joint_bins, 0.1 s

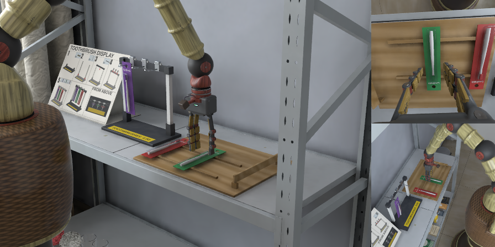R joints 12 44 14 93 -1 27 -23, 629 -124 56, 2 -1 -100, -21 98 -1, 60. Torso joints 255. Base. Camera -355 -1475 707, 53 78 -32, 82 -57 -2

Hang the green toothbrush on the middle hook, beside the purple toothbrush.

128 130 129 127 128 126 128 117 128 128 128 128
